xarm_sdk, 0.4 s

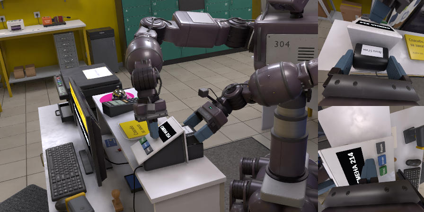R 695 -350 99, 18 18 -97, 67 -74 -1, 0. L 606 -250 81, 57 -64 -52, -75 -66 0, 84. Camera 1548 104 585, -83 -42 -38, -42 91 -8
right.set_servo_cartesian([694.5, -350.4, 99.4, -179.4, -14.6, 42.1])
right.set_gripper_position(0)
left.set_servo_cartesian([606.1, -249.6, 81.2, 179.7, -58.7, -48.2])
left.set_gripper_position(760)

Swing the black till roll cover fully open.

right.set_servo_cartesian([694.5, -350.3, 73.4, -179.4, -14.5, 42.1])
left.set_servo_cartesian([611.0, -253.7, 110.1, 179.3, -53.5, -47.9])
left.set_gripper_position(731)
